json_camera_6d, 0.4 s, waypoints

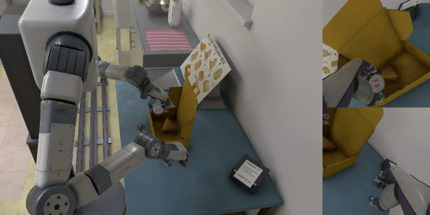R 50 210 1014, 4 70 72, 88 -37 30, 28, tips 15 25 124, 21 68 125, 4 69 125, -13 69 121, -27 71 109. L -14 15 1239, -8 74 67, -98 6 -18, 43, tips 15 -18 124, 21 -74 125, 4 -76 125, -12 -71 122, -28 -72 109. Base. Camera 1761, 8 -74 -67
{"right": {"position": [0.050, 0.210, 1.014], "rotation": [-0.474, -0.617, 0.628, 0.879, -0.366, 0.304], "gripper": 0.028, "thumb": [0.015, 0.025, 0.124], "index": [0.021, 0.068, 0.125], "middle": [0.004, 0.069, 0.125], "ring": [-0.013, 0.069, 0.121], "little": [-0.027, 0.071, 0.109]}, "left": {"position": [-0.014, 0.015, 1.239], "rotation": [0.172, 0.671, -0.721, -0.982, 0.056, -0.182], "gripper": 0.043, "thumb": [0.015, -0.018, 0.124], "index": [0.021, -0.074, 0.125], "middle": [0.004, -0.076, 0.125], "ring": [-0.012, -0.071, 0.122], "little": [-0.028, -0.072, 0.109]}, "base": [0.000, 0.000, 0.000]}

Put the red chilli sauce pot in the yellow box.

{"right": {"position": [0.051, 0.210, 1.014], "rotation": [-0.474, -0.618, 0.627, 0.879, -0.367, 0.304], "gripper": 0.027, "thumb": [0.015, 0.026, 0.124], "index": [0.021, 0.068, 0.125], "middle": [0.004, 0.069, 0.125], "ring": [-0.013, 0.069, 0.121], "little": [-0.027, 0.071, 0.109]}, "left": {"position": [0.046, 0.102, 1.190], "rotation": [0.171, 0.670, -0.722, -0.982, 0.056, -0.181], "gripper": 0.028, "thumb": [0.015, -0.028, 0.123], "index": [0.021, -0.069, 0.124], "middle": [0.004, -0.072, 0.124], "ring": [-0.012, -0.071, 0.122], "little": [-0.027, -0.072, 0.109]}, "base": [0.000, 0.000, 0.000]}
